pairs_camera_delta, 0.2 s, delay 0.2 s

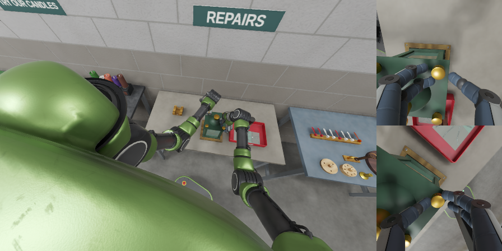R 264 17 919, 3 53 85, 54 71 -46, 22, tips 0 -22 144, 12 13 144, -12 22 147. L 162 -111 987, -2 53 85, 21 -83 52, 28, tips 0 24 144, 12 -28 147, -12 -14 144. Base. Camera 1018, 0 -48 -88

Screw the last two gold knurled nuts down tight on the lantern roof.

R: position x=-1 y=+0 z=-1 rotation rx=+0.1 ry=-22.8 rz=-43.0 grip=-3 thumb thumb_x=+0 thumb_y=+3 thumb_z=-1 index index_x=+0 index_y=+0 index_z=+0 middle middle_x=+0 middle_y=+0 middle_z=+0 | L: position x=-45 y=-24 z=-54 rotation rx=+1.4 ry=-3.4 rz=-6.4 grip=+33 thumb thumb_x=+0 thumb_y=+14 thumb_z=+2 index index_x=+0 index_y=-10 index_z=+0 middle middle_x=+0 middle_y=-25 middle_z=+3 | base forward=+0 left=+0 turn_left=+0.0
